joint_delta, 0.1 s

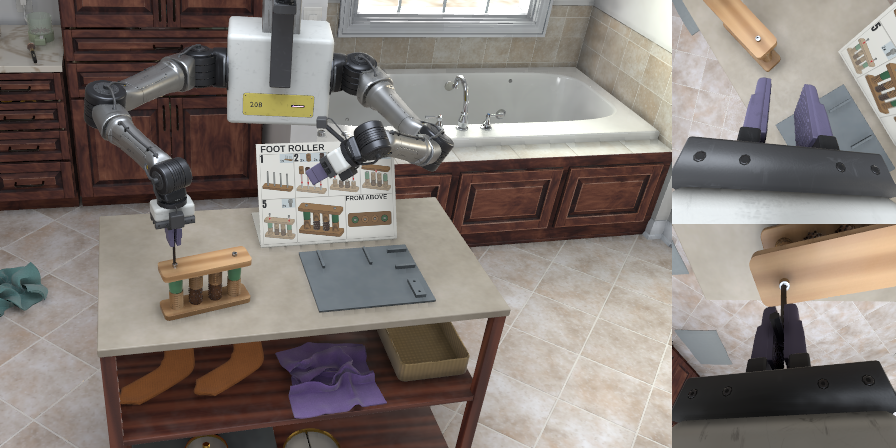R joints 93 39 -101 80 94 -81 -160, 614 -263 226, 0 0 -100, -35 94 0, 5. L joints 76 30 -56 85 114 -88 112, 554 78 381, -24 -69 -68, -85 49 -19, 26. Torso joints 380. Base. Camera 2155 -98 1281, -83 12 -54, 9 99 9

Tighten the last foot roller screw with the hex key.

R495498499498497504500495 B500500500
